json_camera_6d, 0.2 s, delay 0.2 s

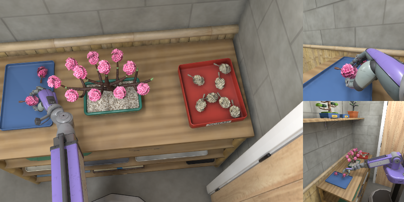R -506 -6 1350, -73 9 68, -10 -99 3, 40, tips 15 16 122, 24 71 123, 6 73 123, -8 28 66, -17 31 57. Base. Camera 2053, 0 -39 -92
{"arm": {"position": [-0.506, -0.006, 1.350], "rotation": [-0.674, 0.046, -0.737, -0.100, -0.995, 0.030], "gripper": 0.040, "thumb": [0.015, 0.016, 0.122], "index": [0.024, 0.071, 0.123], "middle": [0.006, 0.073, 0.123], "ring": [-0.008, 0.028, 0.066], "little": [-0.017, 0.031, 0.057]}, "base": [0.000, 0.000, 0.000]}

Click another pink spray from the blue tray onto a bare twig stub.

{"arm": {"position": [-0.542, -0.041, 1.261], "rotation": [-0.678, 0.229, -0.698, -0.233, -0.968, -0.091], "gripper": 0.026, "thumb": [0.017, 0.037, 0.117], "index": [0.023, 0.061, 0.121], "middle": [0.006, 0.060, 0.119], "ring": [-0.008, 0.029, 0.062], "little": [-0.016, 0.031, 0.057]}, "base": [0.000, 0.000, 0.000]}
